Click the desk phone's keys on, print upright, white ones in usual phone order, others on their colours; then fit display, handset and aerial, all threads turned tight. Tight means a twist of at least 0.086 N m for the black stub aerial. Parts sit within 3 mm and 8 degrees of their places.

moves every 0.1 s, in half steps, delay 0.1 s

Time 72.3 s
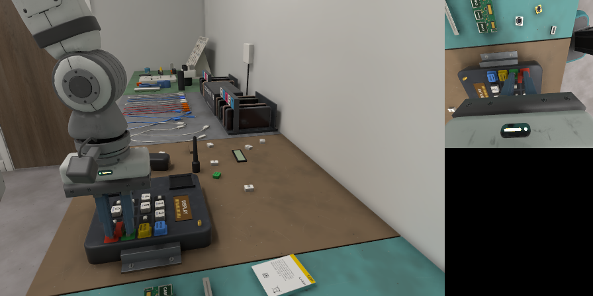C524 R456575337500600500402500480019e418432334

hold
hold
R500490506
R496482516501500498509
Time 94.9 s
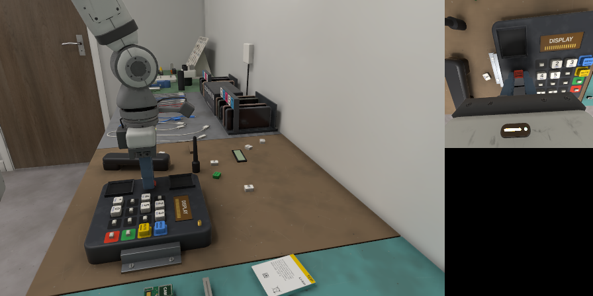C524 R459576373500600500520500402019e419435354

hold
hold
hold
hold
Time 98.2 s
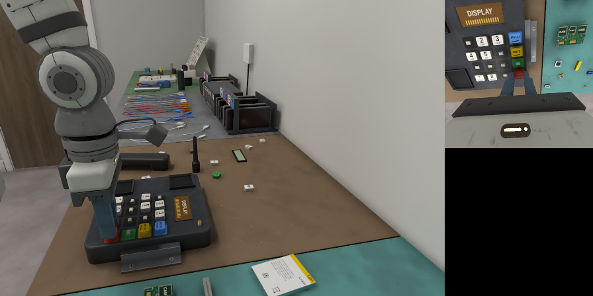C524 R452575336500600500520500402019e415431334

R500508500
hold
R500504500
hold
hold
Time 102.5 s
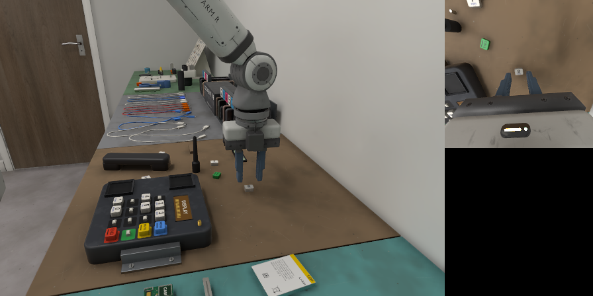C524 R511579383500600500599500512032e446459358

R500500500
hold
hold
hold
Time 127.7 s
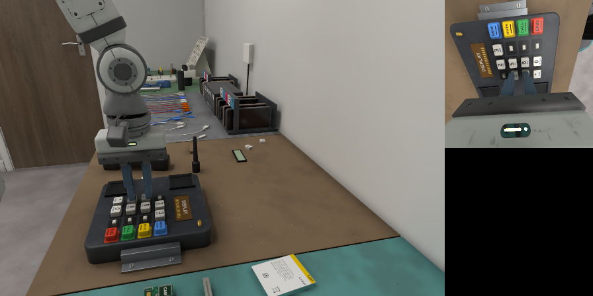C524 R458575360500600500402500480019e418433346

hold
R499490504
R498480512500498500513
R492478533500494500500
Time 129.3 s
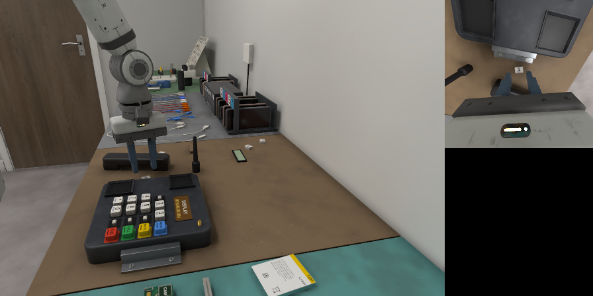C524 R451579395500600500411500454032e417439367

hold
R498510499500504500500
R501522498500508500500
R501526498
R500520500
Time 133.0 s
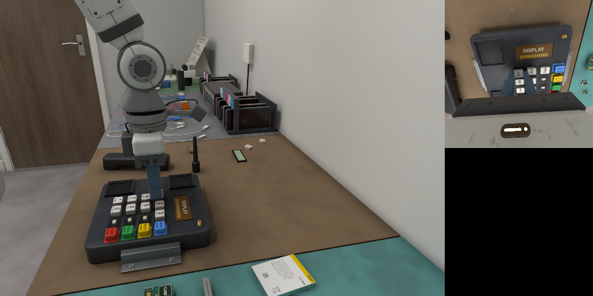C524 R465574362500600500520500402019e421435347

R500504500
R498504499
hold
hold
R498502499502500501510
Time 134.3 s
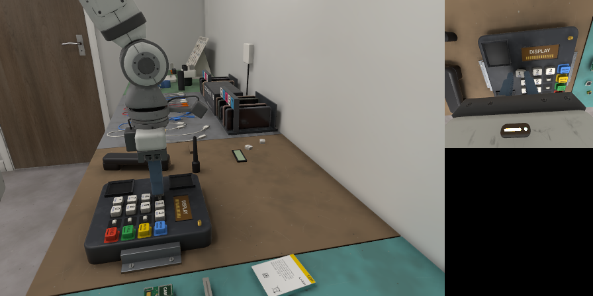C524 R465574366500600500520500402023e421435349

R500526500
R500524500
R500522500
R500514500
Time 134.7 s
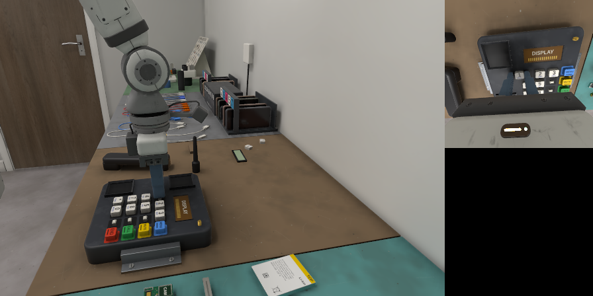C524 R465576366501600500520499402023e423436350

R500500500
R500492500
hold
hold
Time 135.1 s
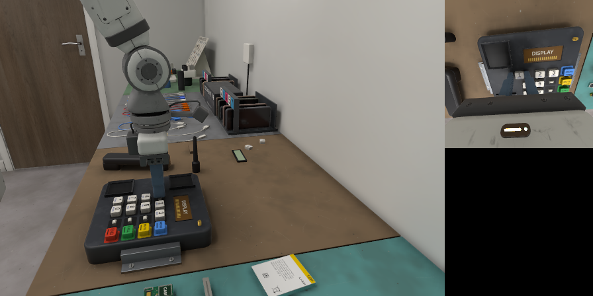C524 R465575366500600500520500402023e422436350

hold
R505490504
R512482509500498500505
R530482524503488499500
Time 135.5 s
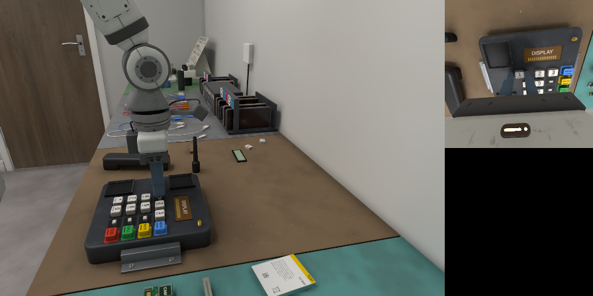C524 R466573366500600500520500402023e421435349

R550488539504478499500
R573492556506470500500
R587492570507464498500
R593494578508462496500
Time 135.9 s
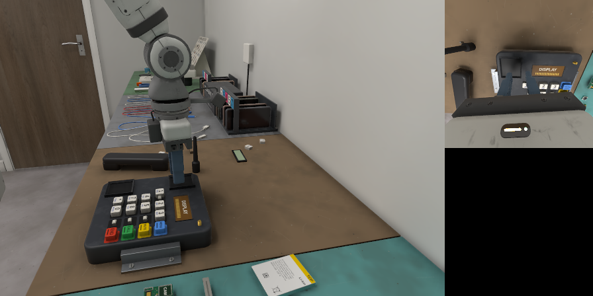C524 R479571376500600504537504407028e427440353

R591496584508460496500
R589498588508460496500
R586498593508462495500
R580500597508462495500
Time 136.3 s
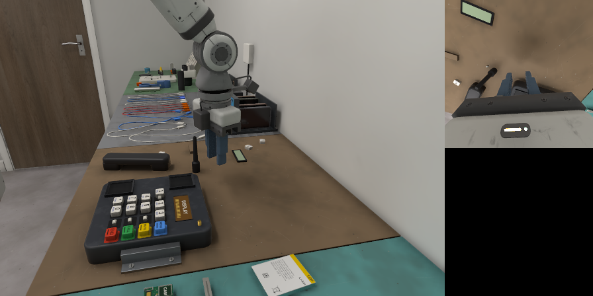C524 R498570395500600509563507422028e437451361

R576500602508462495500
R570502606509462493500
R562504610509462493500
R557506612507462492500
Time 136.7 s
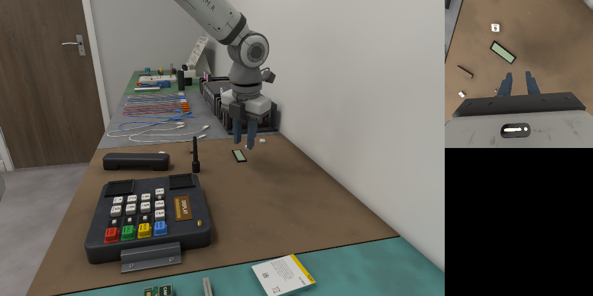C524 R514570417500599515582508444028e445465372

R553508613508462490500
R546512608510464491500
R539516597510464491500
R531524579508462490500
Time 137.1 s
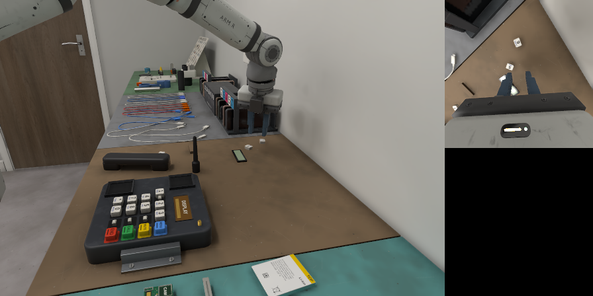C524 R525573440501598521595506469028e451486382

R522528561508464490500
R514524537507474492500
R507520517504486495500
R502510505501494496500
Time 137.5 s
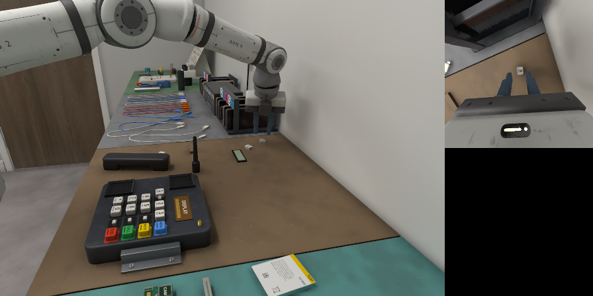C524 R529578452501597526600501492028e454500386

hold
hold
hold
R501512498500504500500
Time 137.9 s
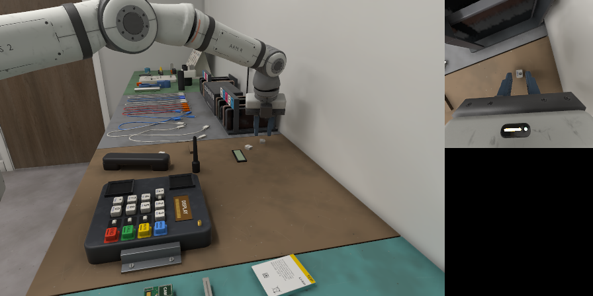C524 R529579452502597526600500494028e453500386

R503522499500508500500
R500526500
R500522500
R500512500
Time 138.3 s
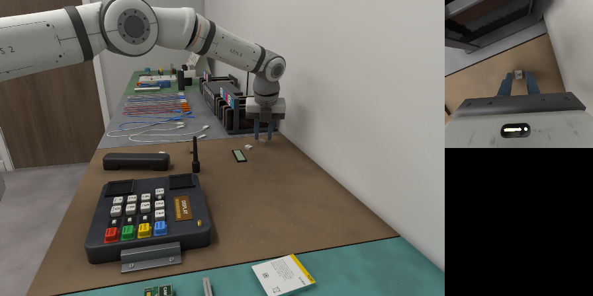C524 R529583452503597526600500490028e454501386

hold
hold
R498498499500502500484
hold
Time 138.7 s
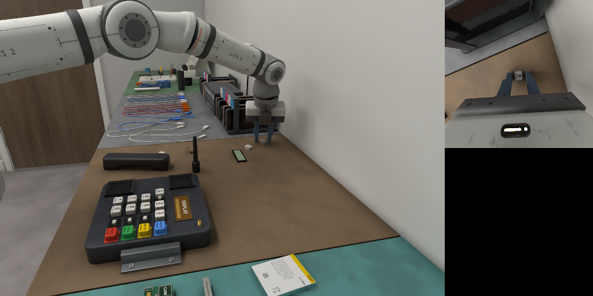C524 R529584452503597526600500490028e454502386

hold
R500500500
hold
R500500500500500500495
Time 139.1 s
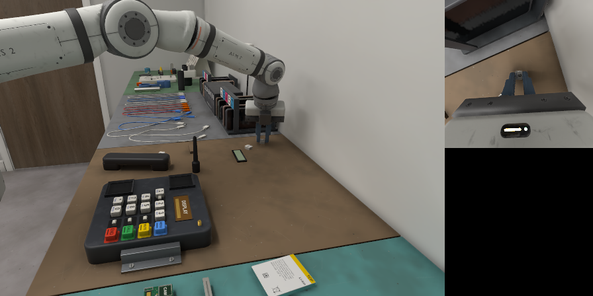C524 R529584452503597526599500489015e454502387

hold
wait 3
R499488497
R498474495
R492458476500496500500
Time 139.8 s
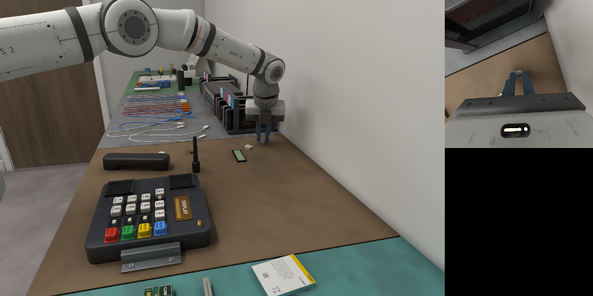C524 R529582452503597526599500489015e453500386

R482452451500494500500
R470452419500494500500
R457462395500492500500
R452472380499492502500
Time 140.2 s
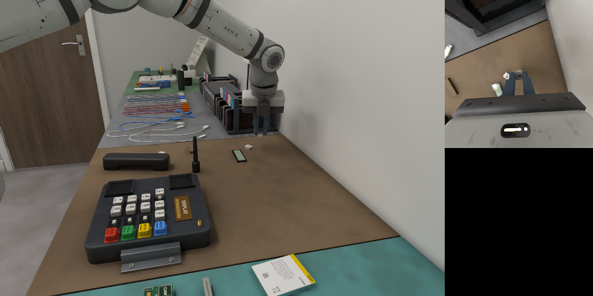C524 R525573439502596526600499493015e451483380

R447480377499492502500
R442488377497492501500
R436492377497492501500
R433496380499492502500
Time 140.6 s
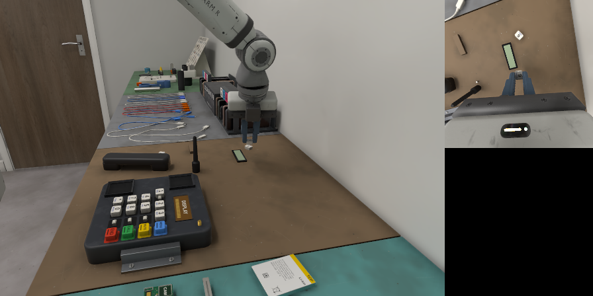C524 R511569409501596526600499500015e443457363

R430498381499492502500
R425500385497492501500
R419502388497490501500
R415502393499490502500
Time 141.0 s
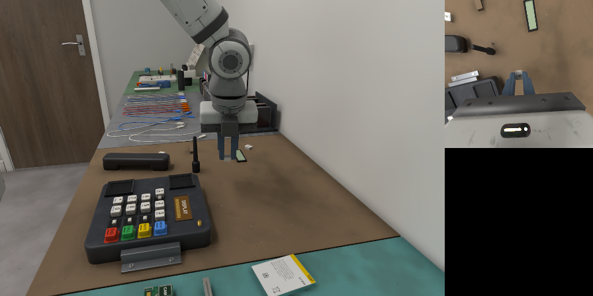C524 R495569385499597526600500506015e435445350

R413502394499492502500
R407504398500492500500
R406504402498492499500
R409506410497492501500
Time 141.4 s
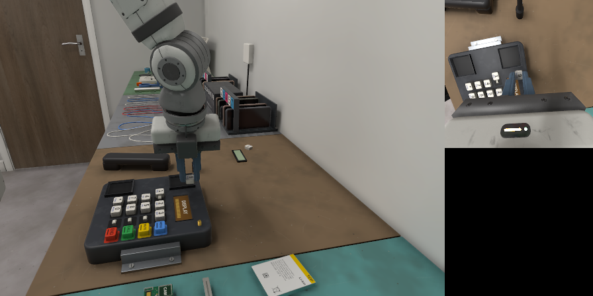C524 R475569363498596526599499512015e425436339

R417506419499492502500
R428508434499492502500
R444510448499492502500
R464510466499494502500
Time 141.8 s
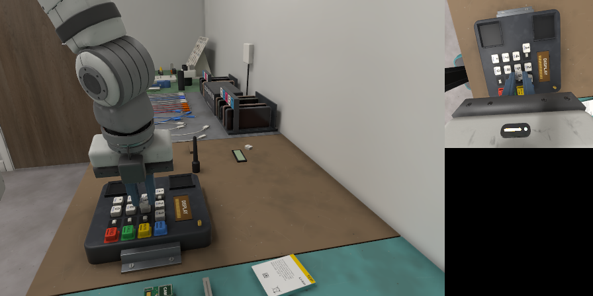C524 R461570349496596526599500517015e419432333

R478510479499496502500
hold
hold
R500500500
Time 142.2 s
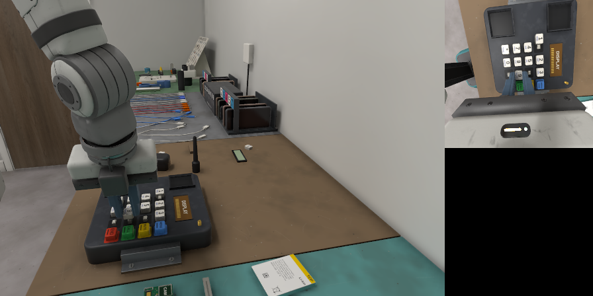C524 R457572345495596526598500519015e419432330

hold
hold
R500506500
R499512502
R499512502
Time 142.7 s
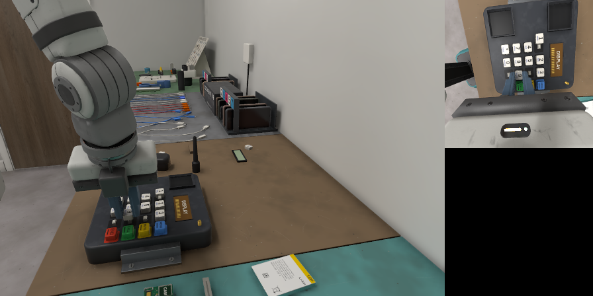C524 R457573345494596526598500519015e419432330

R500510500
R498508499501500498500
R500510500
hold
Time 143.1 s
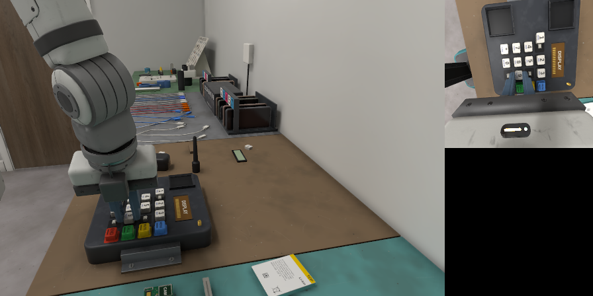C524 R457575345495596526598499519015e421434330

hold
R498504499
hold
R498504499499500502510
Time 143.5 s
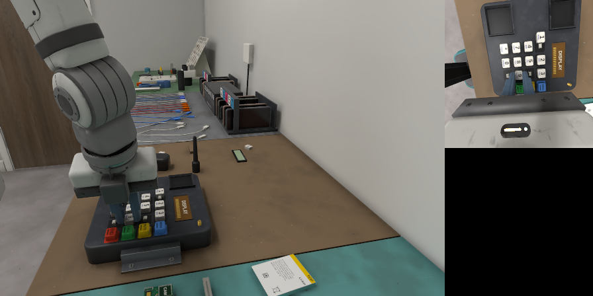C524 R457575345495596526598499519015e422434330

R498504499497500501504
hold
R499504502500500500500
R500498500498500499500
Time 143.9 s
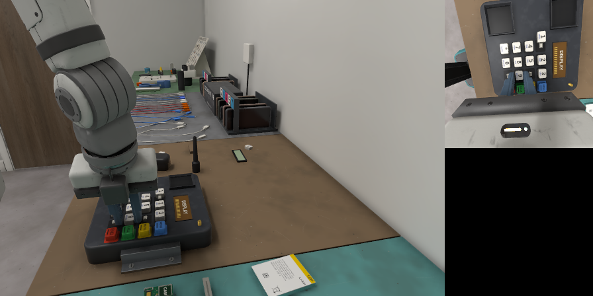C524 R457576345495597526598500519019e422434331

R500490500486500497500
R502484501472498494500
R513486505466500494500
R523496506469500493500
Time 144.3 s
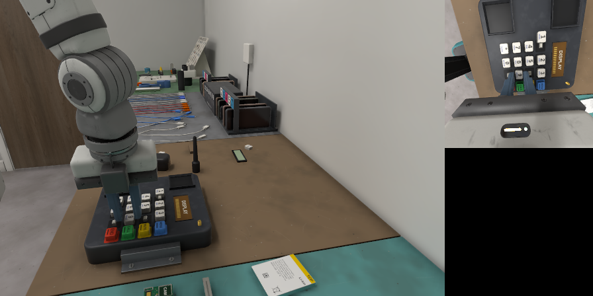C524 R457574345497599512598500520019e419432334

R522506504481500495500
R508514501
R501522498
R498528499
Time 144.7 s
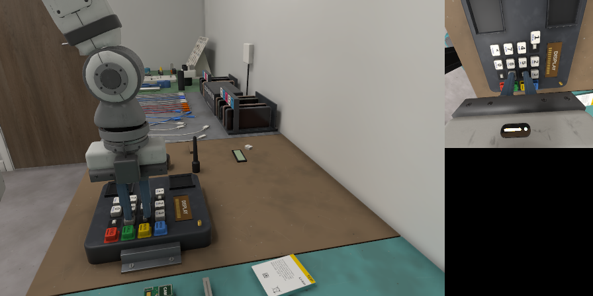C524 R460575346500600500598500520019e419433339

R500530500
hold
R498516499
R498504499
